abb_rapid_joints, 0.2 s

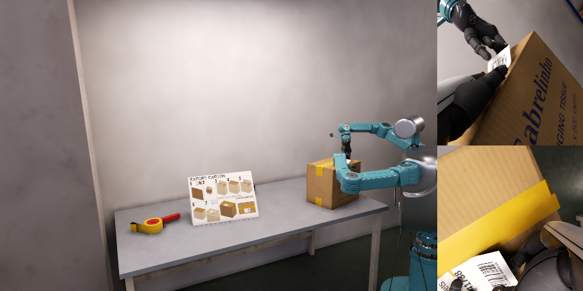R joints 131 23 -105 75 138 -92 140, 512 -45 1063, -20 80 -57, -19 -60 -77, 6, tips 15 33 125, 15 64 126, 6 43 73. L joints 96 55 -74 119 94 -44 -4, 494 87 988, 14 -30 -94, -38 86 -33, 30, tips 55 -104 75, 27 -143 97, 4 -154 102. Torso joints 205. Base. Camera -192 1938 1607, 67 -71 -21, -73 -68 -5
T_ROB_R: MoveAbsJ [130.6,22.9,-104.8,75.1,138.1,-91.6,140.0], vmax, fine, tool0;
T_ROB_R: g_MoveTo 5.9;
T_ROB_R: Set_thumb [15.5,32.6,124.6];
T_ROB_R: Set_index [15.1,63.5,125.6];
T_ROB_R: Set_middle [6.3,43.4,72.8];
T_ROB_L: MoveAbsJ [95.7,55.3,-74.2,119.1,94.1,-44.4,-3.5], vmax, fine, tool0;
T_ROB_L: g_MoveTo 29.7;
T_ROB_L: Set_thumb [55.3,-103.8,74.8];
T_ROB_L: Set_index [26.8,-143.1,97.2];
T_ROB_L: Set_middle [4.4,-153.8,101.5];
Set_torso [204.6];
Set_base [0.0,0.0,0.0];

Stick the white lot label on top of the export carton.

T_ROB_R: MoveAbsJ [130.8,23.0,-104.7,75.0,138.2,-91.9,140.0], vmax, fine, tool0;
T_ROB_R: g_MoveTo 5.3;
T_ROB_R: Set_thumb [15.4,32.7,124.5];
T_ROB_R: Set_index [15.1,62.2,125.3];
T_ROB_R: Set_middle [6.2,43.5,73.7];
T_ROB_L: MoveAbsJ [96.7,53.2,-75.9,118.0,94.1,-49.0,-3.8], vmax, fine, tool0;
T_ROB_L: g_MoveTo 14.7;
T_ROB_L: Set_thumb [55.3,-104.3,75.1];
T_ROB_L: Set_index [30.0,-129.4,109.7];
T_ROB_L: Set_middle [8.4,-135.3,118.0];
Set_base [0.1,0.2,0.0];
